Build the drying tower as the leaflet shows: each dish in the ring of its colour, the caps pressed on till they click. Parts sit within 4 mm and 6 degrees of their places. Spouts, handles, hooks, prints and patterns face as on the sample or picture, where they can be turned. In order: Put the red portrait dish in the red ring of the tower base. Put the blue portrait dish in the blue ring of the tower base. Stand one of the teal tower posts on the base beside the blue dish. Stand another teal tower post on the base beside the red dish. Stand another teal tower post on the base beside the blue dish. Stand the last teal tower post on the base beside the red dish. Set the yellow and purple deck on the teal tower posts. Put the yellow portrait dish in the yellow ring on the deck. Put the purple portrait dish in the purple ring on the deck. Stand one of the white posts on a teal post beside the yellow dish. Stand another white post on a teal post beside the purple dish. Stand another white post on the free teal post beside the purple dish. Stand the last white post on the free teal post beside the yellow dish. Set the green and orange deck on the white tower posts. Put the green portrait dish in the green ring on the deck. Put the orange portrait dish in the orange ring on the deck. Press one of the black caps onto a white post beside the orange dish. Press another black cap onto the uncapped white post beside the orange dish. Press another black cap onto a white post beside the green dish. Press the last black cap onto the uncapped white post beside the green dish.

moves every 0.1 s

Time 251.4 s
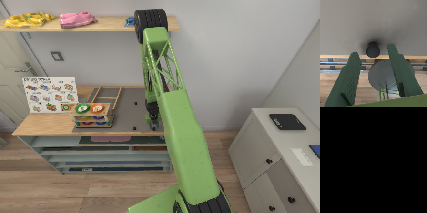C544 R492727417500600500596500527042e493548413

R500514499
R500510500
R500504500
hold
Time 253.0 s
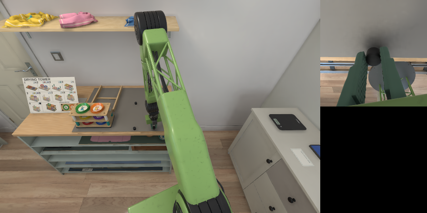C544 R491727417500600500596500528021e493549413

R486466501
R475464502500498500500
R465466503500497500500
R459471504500496500500
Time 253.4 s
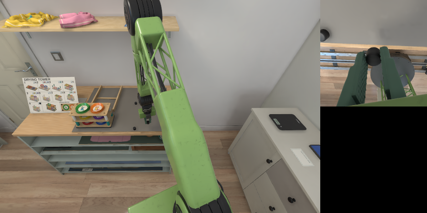C544 R479711418500600500595500531021e487535402

R455475504500496500500
R453479504500496500500
R451481505500496500500
R451483505500496500500
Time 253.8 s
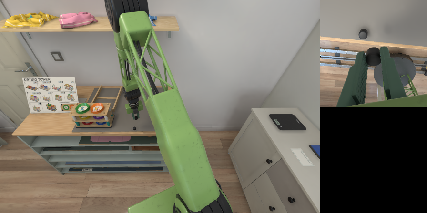C544 R460703420500600500593500536021e475529391

R451484504500496500500
R451483504500496501500
R451483504500496501500
R452483505500496500500
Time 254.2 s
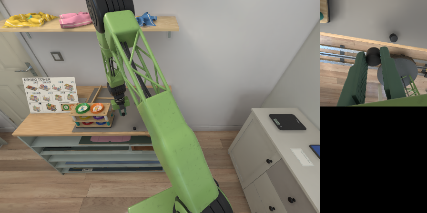C544 R436694422500600500590500543021e464526382

R451484505500496500500
R451484504500495500500
R452485504500495501500
R455488504500496501500
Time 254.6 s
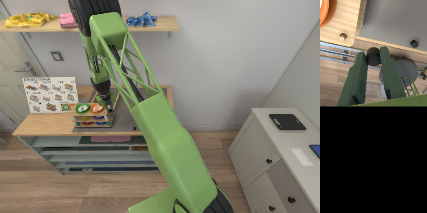C544 R414687424500600500587500549021e454527376

R461493504500497500500
R473499503500498500500
R485502502
R494502500
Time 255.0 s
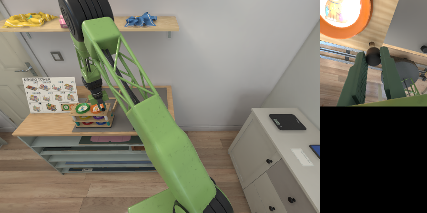C544 R404687425501600500586500551021e448530374

R498501500
hold
hold
R500505500
R500510500
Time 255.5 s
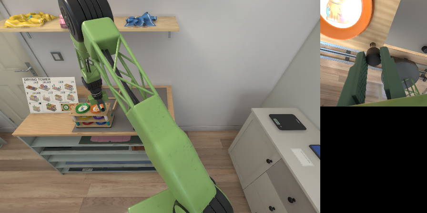C544 R404687425500600500586500551021e448530374

R499512500
R499511500
R500509500
R500508500
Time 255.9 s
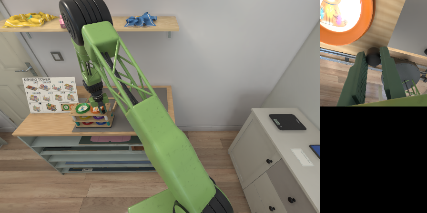C544 R403692425500600500586500551021e446534376

R500505500
hold
hold
hold
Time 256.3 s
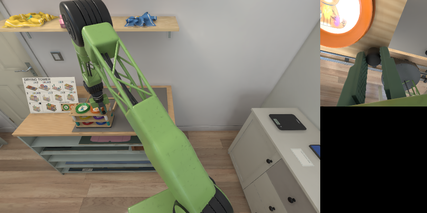C544 R403694425500600500586500551021e446535377

R500502500
R500505500
R500508500
R500511500
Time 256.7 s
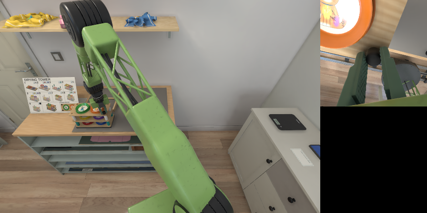C544 R403694426500600500586500551021e445535377

R500514500
R500516500
R500515500500499500500
hold
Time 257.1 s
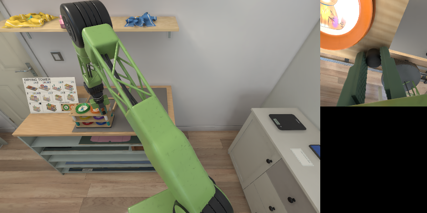C544 R403695426500600500586500552021e445536378

hold
hold
R500506500
R500502500500500500513
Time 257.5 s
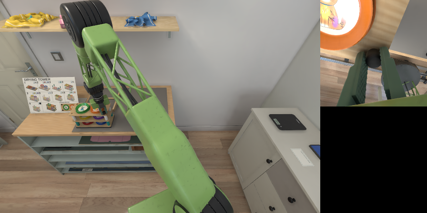C544 R403695426500600500586500552021e445536377

R500501500
R500500500
hold
R500499500
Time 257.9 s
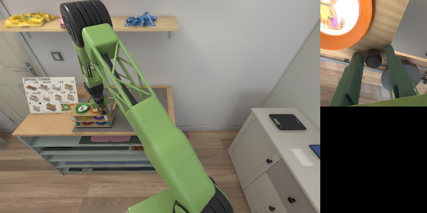C544 R404695425500600500586500552034e445536377

R500494500
R501487500
R505481499500501500500
R513480499500502500508
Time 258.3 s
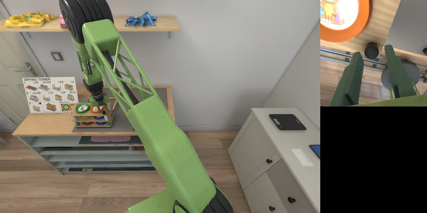C544 R405689425500600500586500551034e447532375

R527486498500503500500
R540494496499505500500
R548502496499506500500
R551508496500506500500
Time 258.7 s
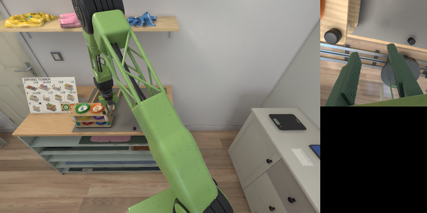C544 R423688424499600500590501544042e457525376

R551513495500506499500
R551514495500506499500
R551514496500506500500
R551514496500507500500
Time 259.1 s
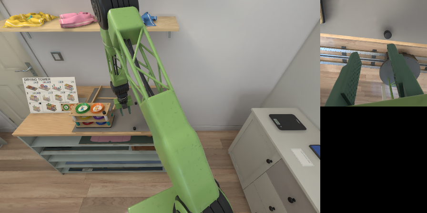C544 R446694422500600500594500535042e468524382

R550515495500507500500
R550515495500506499500
R551514496500506499500
R551514495500506500500
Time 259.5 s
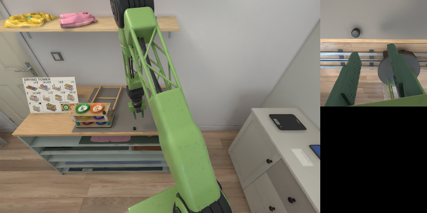C544 R469700419500600500597500526042e480525390

R551515495500506500500
R550515495499506499500
R550515495499506499500
R551514496500506500500
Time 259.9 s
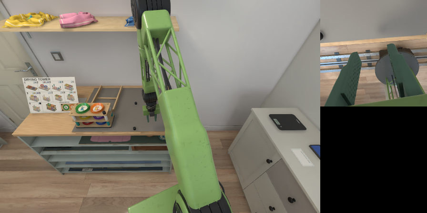C544 R492707417500600500599500517042e495529399

R551515496500506500500
R550516495500506500500
R549518496500506500500
R547520496500506500500
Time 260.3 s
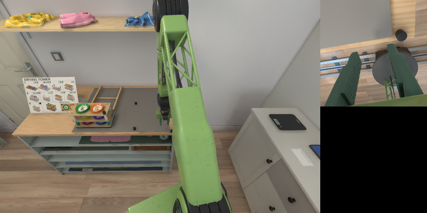C544 R514715415500600500600500507042e513535409

R541524497500505500500
R532525497500504500500
R519521498500503499500
R508515499
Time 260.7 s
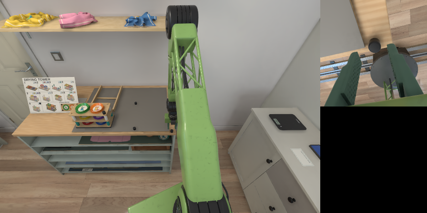C544 R526724414500600500600500502042e525545417

R502508499
hold
hold
hold
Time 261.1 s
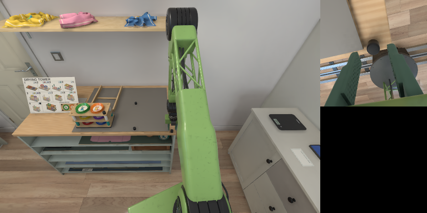C544 R526726414500600500600500502042e526547418

R500504500
R500508500
R500513500
R500516500
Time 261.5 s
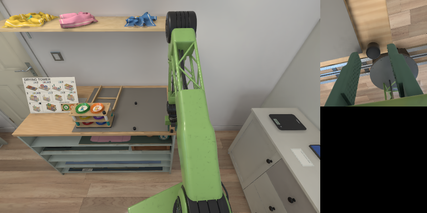C544 R526730414500600500600500502042e525550420

R499514501
R499509500
R500505500
R500506500500500500469
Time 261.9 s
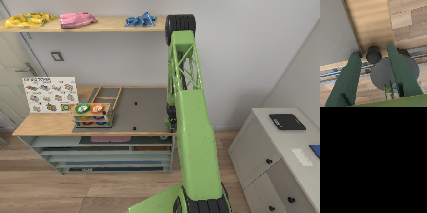C544 R526732414500600500600500502041e525554422

hold
R501505500
hold
hold
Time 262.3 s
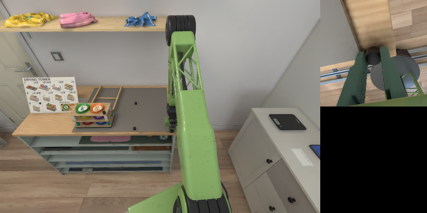C544 R526733414499600500600501502021e526554423

hold
hold
R500500500
R500497500
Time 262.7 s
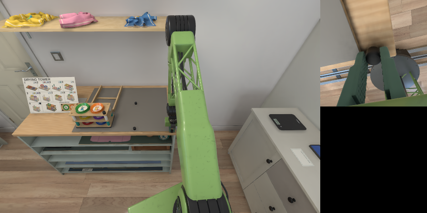C544 R526733414500600500600500502021e525554423

R500491500
R495482502500501500500
R485473504500502500500
R473470507500503500500
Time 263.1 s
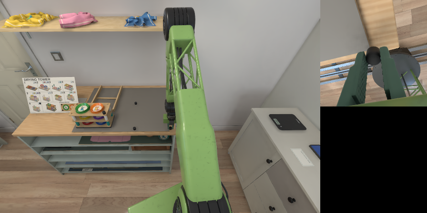C544 R521724415500600500600500500021e523547418

R463472511500504500500
R457477513500505500500
R454480513500506500500
R453482514500506500500
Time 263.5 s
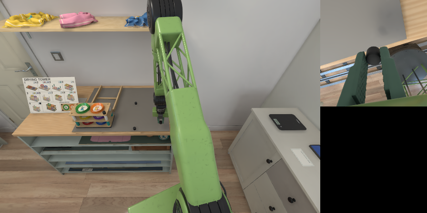C544 R502714421500600500600500491021e507536409

R452484515500506500500
R452485515500506500500
R452486514500506500500
R452486514500506500500
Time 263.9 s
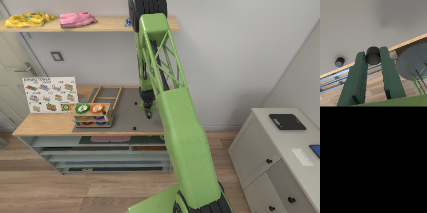C544 R481707427500600500598500482021e492532401

R452485514500505500500
R452485514500505501500
R452485514500506501500
R452486514500506500500
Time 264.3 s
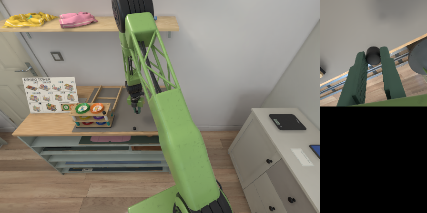C544 R459700434500600500596500474021e479530394

R452486513500506500500
R453486513500506500500
R453485514501506501500
R452486515501506501500
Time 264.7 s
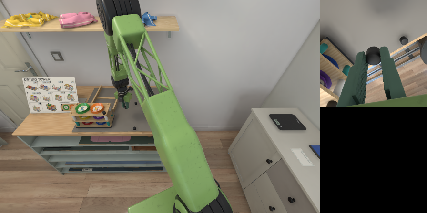C544 R438693440500600500594500465021e469531389

R452486514500506500500
R452486514500506500500
R451486514500506501500
R454489514500505501500
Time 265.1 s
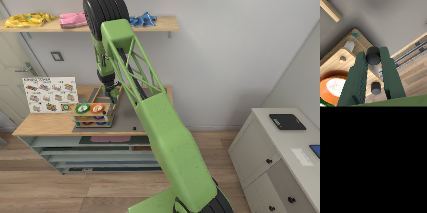C544 R416687446500600499590500456021e459534386

R458493512500505500500
R468497509501504500500
R480501506
R491503503500501501500
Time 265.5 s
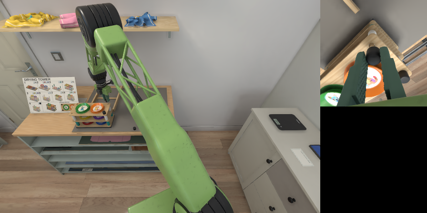C544 R404686449500600500588500452021e452539386

R497502502
hold
R500500500
hold
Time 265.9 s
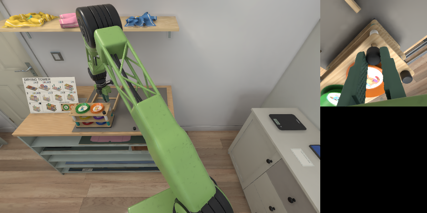C544 R403687450500600500588500452021e451540386

hold
R500504499
R500509499
R500512500
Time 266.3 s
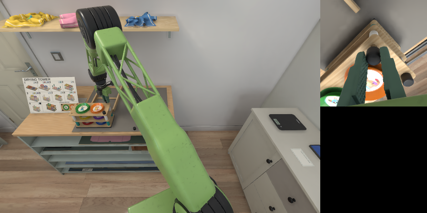C544 R403689449500600500588500452021e451541386

R500511500
R500509500
R500507500
R500504500
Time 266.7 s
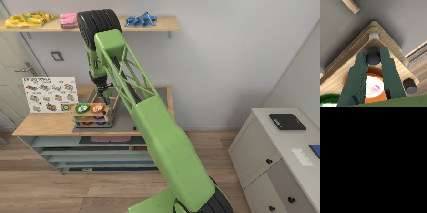C544 R403693449500600500588500452021e450543388

hold
hold
R500503500
R500506500
R500508500
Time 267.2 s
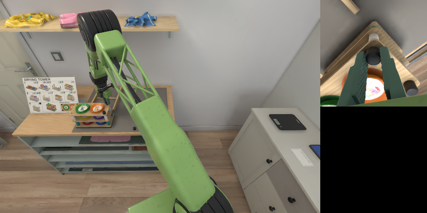C544 R403694450500600500588500452021e449544388

R500510500
R500513500
R500515500
R500516500
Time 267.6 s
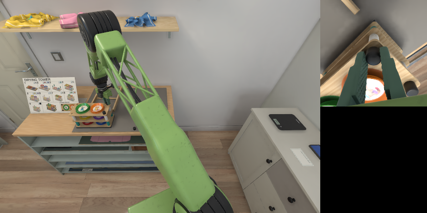C544 R403694450499600500588501452021e449545389

hold
hold
hold
R500506499
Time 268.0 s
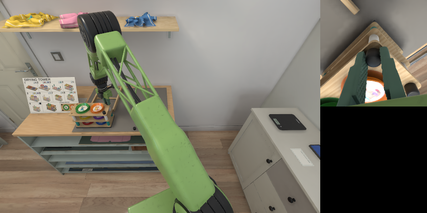C544 R403695450499600500587500452021e449545389

R500502499500500499513
R500501500
hold
R500499500
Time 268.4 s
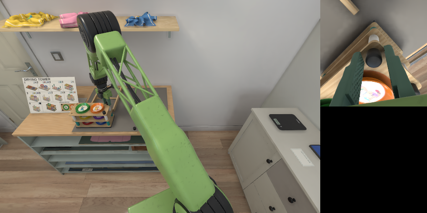C544 R403695449500600500588500452034e449545388

hold
R500494500
R500488501
R503485502500499500500
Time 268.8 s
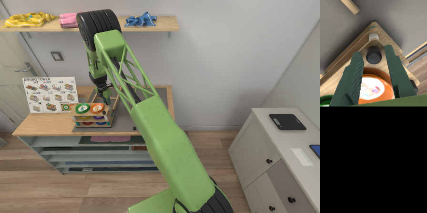C544 R403693449500600500588500452034e450543387

R507487506500498500508
R514494513500495500500
R522501520500491500500
R529510526500488500500
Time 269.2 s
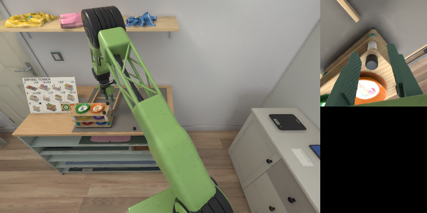C544 R410690455500600500591500459042e454542390

R533515530500486500500
R535518532500485500500
R535518533500485500500
R535518532500485500500
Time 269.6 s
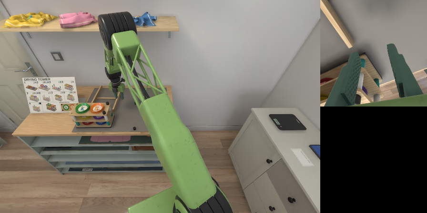C544 R425697469500600500598500480042e463549401

R535518532500485500500
R535518532500485500500
R534520531500485500500
R530526527501485500500
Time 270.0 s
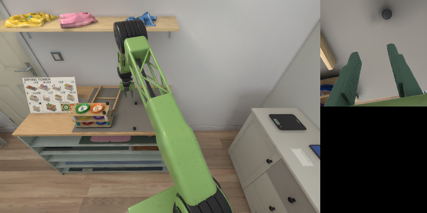C544 R440705483500600499600500504042e473558411

R524532522501485500500
R516534514500487500500
R508533507500490500500
R503524503501493500500
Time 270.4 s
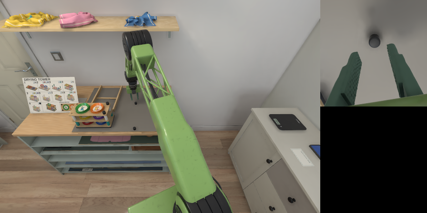C544 R448720490500600499597500524042e477570419

R501514501501496500500
R500506500
hold
hold
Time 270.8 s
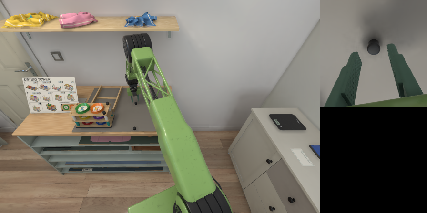C544 R448723490500600500596500527042e476573420

hold
hold
R500504500
R501509500
R501514500
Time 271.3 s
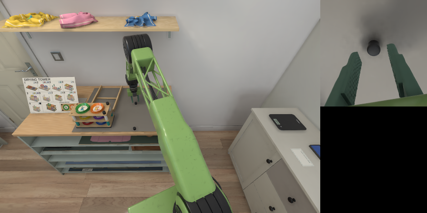C544 R448725490500600500596500527042e476574421

R500515500
R500513500
R500510500
R500505500
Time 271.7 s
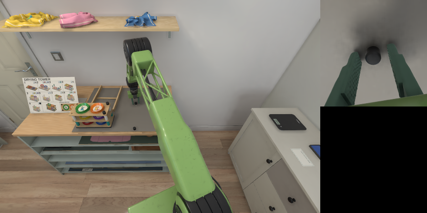C544 R448731490500600500596500527042e476578422

hold
R500499500500500500468
hold
hold
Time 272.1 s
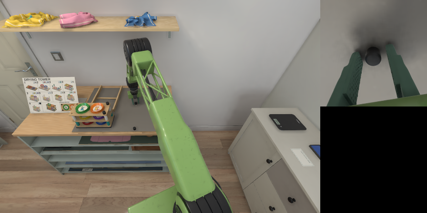C544 R448731490500600500596500527032e476579422

hold
hold
hold
hold
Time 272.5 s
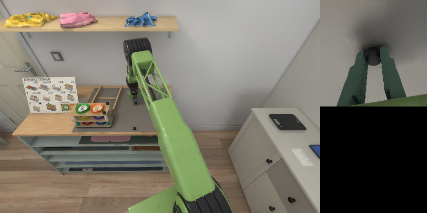C544 R448731490500600500596500527021e476578422

hold
R500498500
R500493500
R499488500
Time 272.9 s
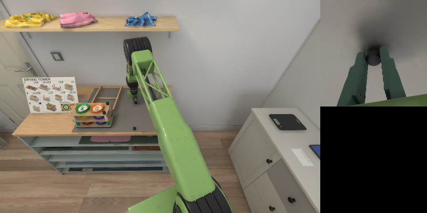C544 R448730490500600500596500527021e476577422

R497479499
R494469498
R490460497500499500500
R486457496
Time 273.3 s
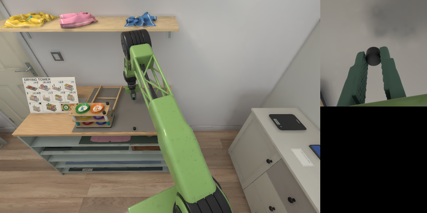C544 R445714489500600500596500528021e476568418

R482457495
R480457495
R479457495
R480458495499499500500
